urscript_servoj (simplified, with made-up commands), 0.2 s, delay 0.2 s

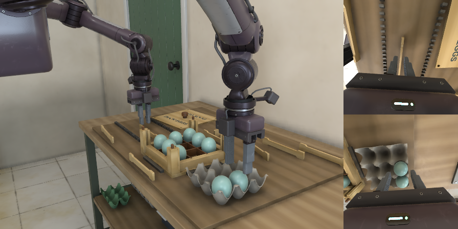R joints 98 60 -124 97 -63 1 -51, 452 -343 102, 0 0 -100, -5 -100 0, 52. L joints 83 38 -110 88 -66 -5 47, 486 199 65, 0 0 -100, 100 -6 0, 16. Torso joints 846. Base. Camera -20 -838 416, 50 82 -28, 85 -52 -3
right: servoj([1.7133, 1.0529, -2.1589, 1.6983, -1.0984, 0.0133, -0.8937])
right: rq_move(134)
left: servoj([1.4546, 0.6579, -1.9117, 1.5395, -1.1571, -0.0835, 0.8232])
left: rq_move(218)
set_torso([0.846])
set_base([0.000, 0.000, 0.0000])

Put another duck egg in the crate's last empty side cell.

right: servoj([1.6533, 1.0270, -2.1656, 1.6547, -1.0415, 0.0009, -0.9061])
set_base([0.000, 0.000, -0.0005])
